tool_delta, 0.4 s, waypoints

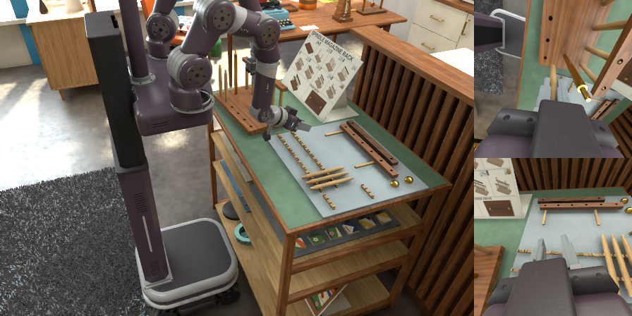R 245 772 1177, 76 51 40, 50 -7 -86, 33. L 82 701 1337, 1 100 0, 89 -1 45, 14. Base. Camera 908, 0 62 79, 100 1 0

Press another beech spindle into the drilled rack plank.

R477577496490442508489 L648476500501501500486 B500500500
